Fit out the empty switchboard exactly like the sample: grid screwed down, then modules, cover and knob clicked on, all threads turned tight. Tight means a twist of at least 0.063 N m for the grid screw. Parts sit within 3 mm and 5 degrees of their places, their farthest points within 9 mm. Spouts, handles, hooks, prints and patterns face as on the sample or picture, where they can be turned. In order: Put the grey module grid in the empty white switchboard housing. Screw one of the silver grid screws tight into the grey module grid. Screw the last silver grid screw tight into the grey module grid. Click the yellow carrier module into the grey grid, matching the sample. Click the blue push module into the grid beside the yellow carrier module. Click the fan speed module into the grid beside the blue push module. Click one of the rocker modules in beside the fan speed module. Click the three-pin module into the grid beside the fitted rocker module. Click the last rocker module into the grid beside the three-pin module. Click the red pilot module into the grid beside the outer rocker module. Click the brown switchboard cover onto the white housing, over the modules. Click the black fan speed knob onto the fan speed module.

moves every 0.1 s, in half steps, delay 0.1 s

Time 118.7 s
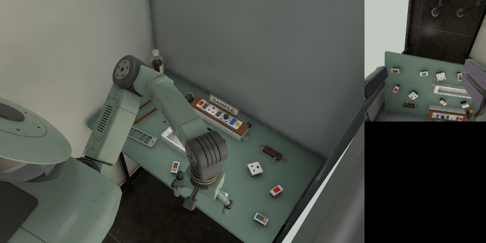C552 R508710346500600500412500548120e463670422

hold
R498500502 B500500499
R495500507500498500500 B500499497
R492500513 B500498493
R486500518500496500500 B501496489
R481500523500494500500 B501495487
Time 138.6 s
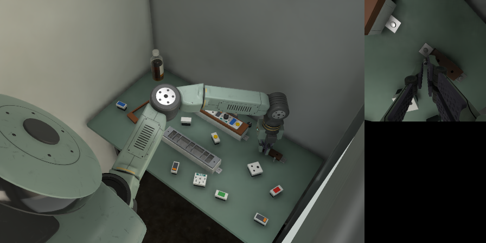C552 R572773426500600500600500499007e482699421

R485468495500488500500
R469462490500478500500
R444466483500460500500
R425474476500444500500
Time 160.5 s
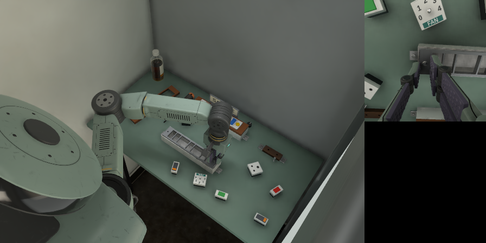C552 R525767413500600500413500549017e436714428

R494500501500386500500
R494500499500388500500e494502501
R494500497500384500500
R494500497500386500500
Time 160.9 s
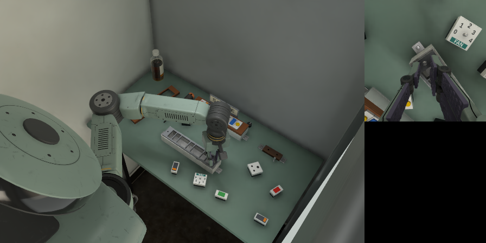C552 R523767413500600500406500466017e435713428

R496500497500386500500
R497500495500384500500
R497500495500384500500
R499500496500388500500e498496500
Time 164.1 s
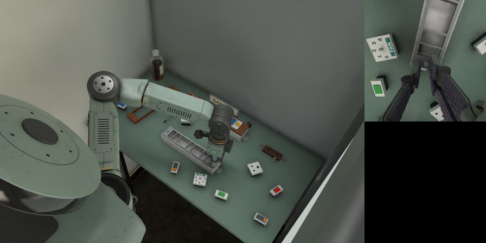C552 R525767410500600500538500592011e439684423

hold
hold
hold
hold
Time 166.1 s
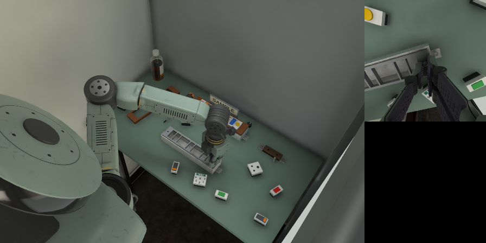C552 R523767411500600500538500408007e434695426

R499502506500608500500
R499502506500606500500
R501502506500610500500
R501502506500610500500
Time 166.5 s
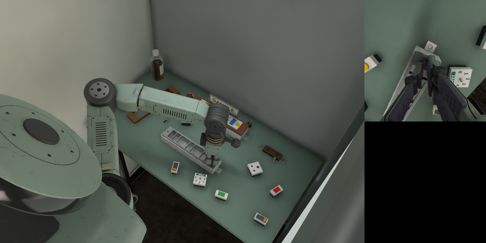C552 R523767412500600500459500409007e434699427

R503502505500610500500e501524504
R503502505500610500500
R504502503500602500500
R502502502500564500500
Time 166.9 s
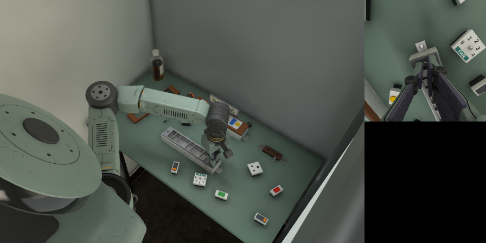C552 R523767413500600500410500457007e434702427

R500502500500524500500
hold
hold
R500502500500530500500
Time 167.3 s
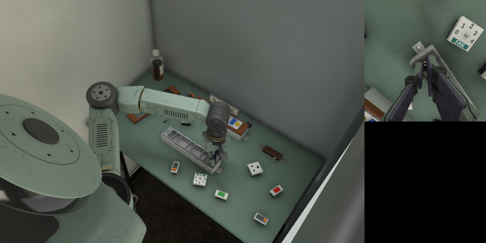C552 R524767413500600500403500474007e434703427

R502502500500560500500
R502502500500570502500
R502502500502564502500
R500502500500540500500
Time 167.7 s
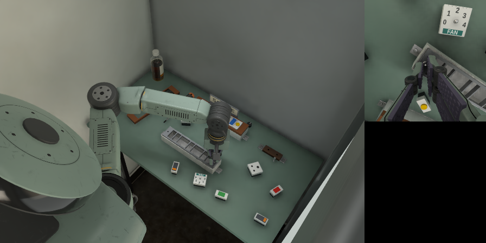C552 R524767413500600500402500520007e435704428

hold
hold
R498502500
R498502500502500500516
hold
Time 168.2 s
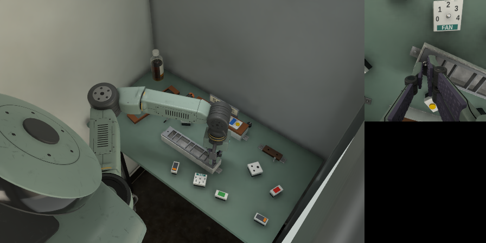C552 R525767413500600500404501526007e435704428

hold
R498504500500500502500
hold
hold
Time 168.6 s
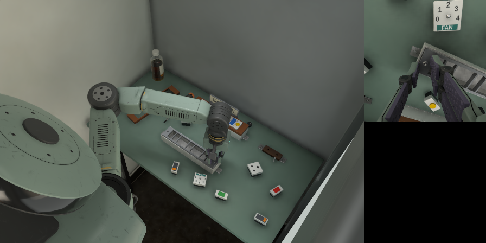C552 R525767413500600500404500527022e435704428

hold
hold
R500494500
R502482500500494500497
R516472503500474500500
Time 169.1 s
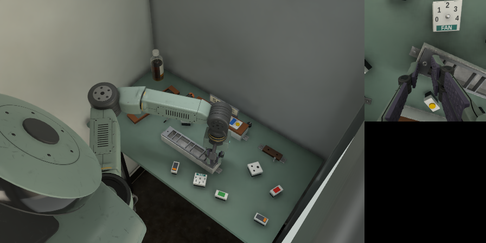C552 R524767413500600500404500527023e435704428

R529470506500454500500
R542480506500440500500
R546492507500430500500
R548498507500428500500
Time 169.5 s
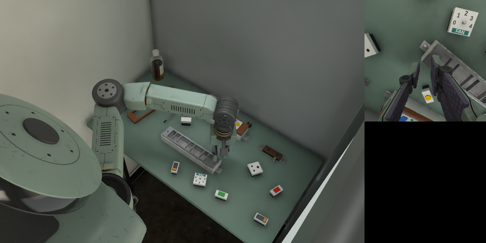C552 R531761414500600500401500489020e444699428

R548498507500428498500
R548498507500426498500
R545498509500426500500
R546498507500428500500
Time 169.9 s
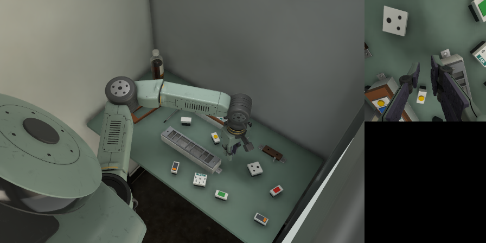C552 R541761415500600500417500444020e451697428

R548498507502428498500
R548500507502428498500e546500494
R548500507500426498500
R547498509500428498500
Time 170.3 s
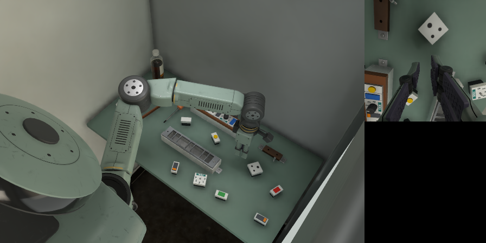C552 R551760417500600500459500409020e461696426

R547496509500428500500
R546498507500428500500
R546500507500428498500
R548498507502428498500
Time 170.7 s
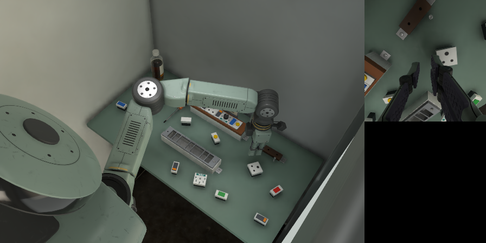C552 R563760419500600500520500402020e474695423

R546498507502428500500
R546498507500428500500
R545500509500428498500
R541508508500434498500
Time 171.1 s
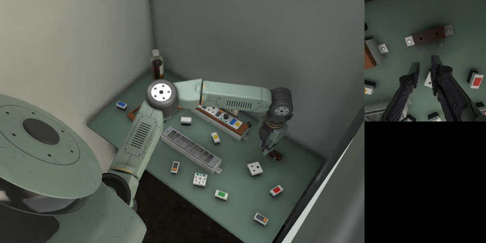C552 R572760420499600500564500423020e482694420

R538516505500442500500
R524522502502466500500
R510522500502486498500
R500514500
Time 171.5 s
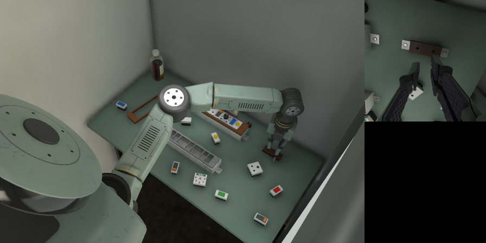C552 R580763421499600500589501454020e490696417

hold
hold
hold
R497498507500494500500
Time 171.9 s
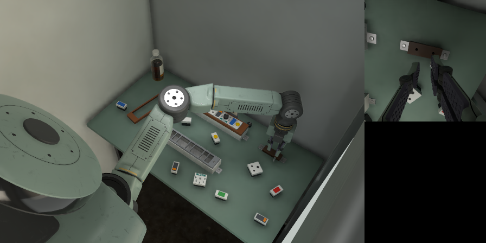C552 R580765421500600500590500456020e489696418

R491496515500488500500
R481494525500476500500
R473492534500466500500
R473494534498464500500
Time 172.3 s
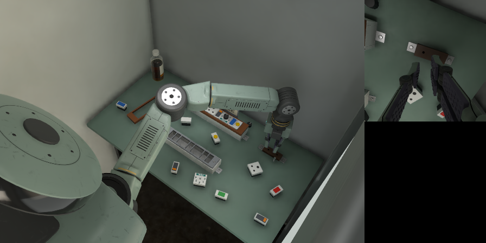C552 R576763426500600501596500472020e486695419

R476496530498466500500
R486504520500478500500
R494512509
hold
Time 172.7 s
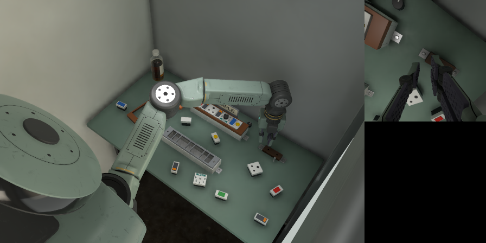C552 R572764431500600500599500488020e483695420

R500504500500500500500
hold
hold
R499508504
R499516508
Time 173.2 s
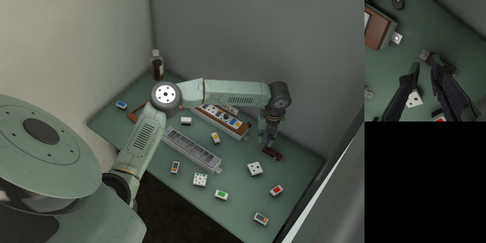C552 R572765431500600500599500488020e483695420

R497526507
R497532506
R499528504
R500520502
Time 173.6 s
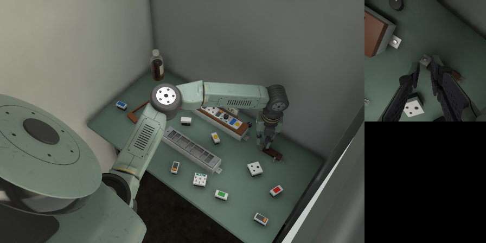C552 R572771432500600500599500488020e483698421

R500510500
R500504500
hold
R500500500500500500480
hold
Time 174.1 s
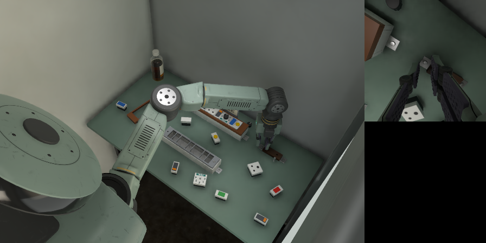C552 R572773433500600500599500488020e483699421

hold
hold
hold
hold
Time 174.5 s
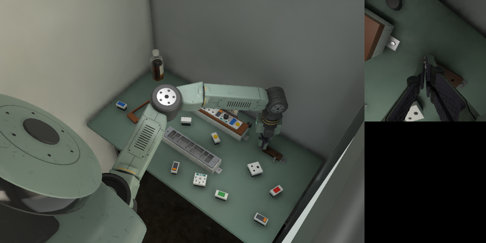C552 R572773433500600500599500488000e483699421

hold
hold
R500490500500500502500
R503478496500498502521
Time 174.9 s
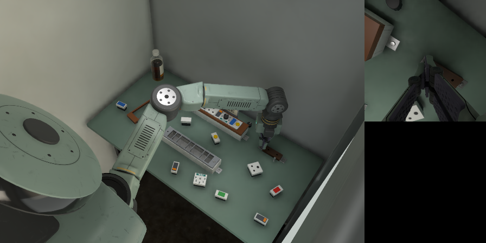C552 R572773433500600500599500488000e483699421

R509466483500492500500
R518460467500484500500
R530462447502474500500
R537472434500466500500
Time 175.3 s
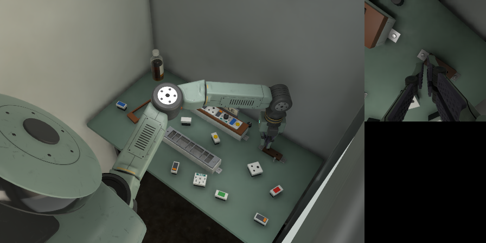C552 R575765427500600500600500497014e486694419

R533486441500470500500
R525498456500476500500
R515510476500486500500
R506516489
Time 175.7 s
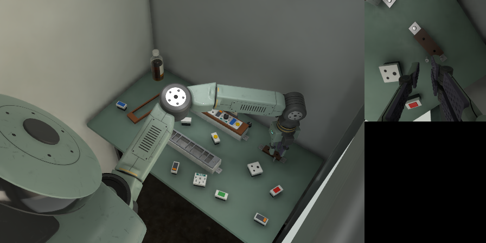C552 R581762417500600501599500517021e491693416

R501514496
R500506500
hold
hold
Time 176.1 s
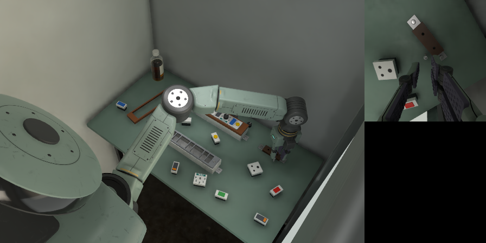C552 R582765415500600500598500519021e492694415

R500508500
R500516500498498500500
R500526498
R502530500
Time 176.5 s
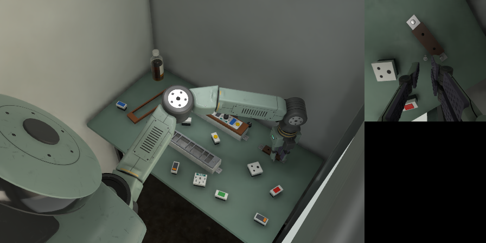C552 R582766415500600500598500519021e492695416

R500528500
R500520500
R500510500
hold
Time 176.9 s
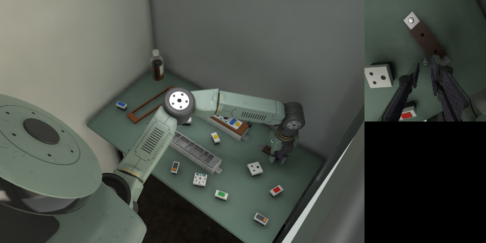C552 R582772415500600500598500520021e493698416

R500500500
R500500500500500500479
hold
hold
hold
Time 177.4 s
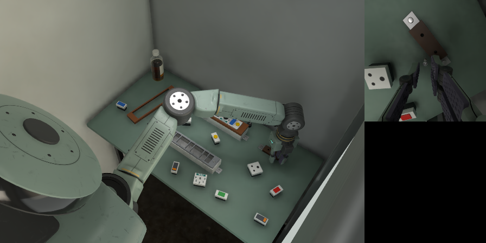C552 R582773415500600500598500520015e493698416

hold
hold
hold
hold
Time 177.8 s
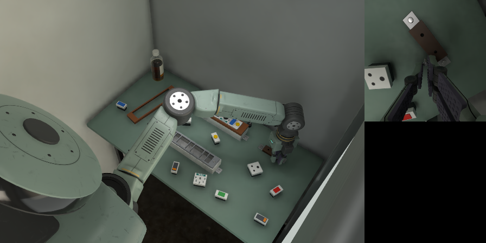C552 R582773415500600500598500520007e493698416

hold
hold
hold
hold
